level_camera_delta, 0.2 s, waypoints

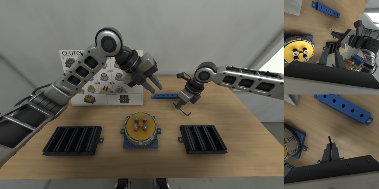R 188 398 288, -18 98 0, 76 14 63, 4. L 51 245 262, 64 77 -1, 77 -64 0, 22. Base. Head 0 47. Camera 1310, 0 73 68, 100 0 0

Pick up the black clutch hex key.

R492487498492535511496 L501500502500500499500 B500500500
